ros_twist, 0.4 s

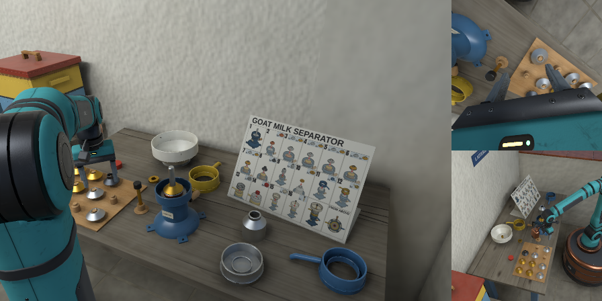R 483 347 152, 0 -1 -100, -71 71 -1, 74. Camera -103 -331 724, 79 35 -50, 41 -91 0

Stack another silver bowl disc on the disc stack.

twist: {linear: {x: -0.024, y: 0.060, z: -0.148}, angular: {x: 0.00, y: 0.00, z: 0.00}}
gripper: {position: 0.074}
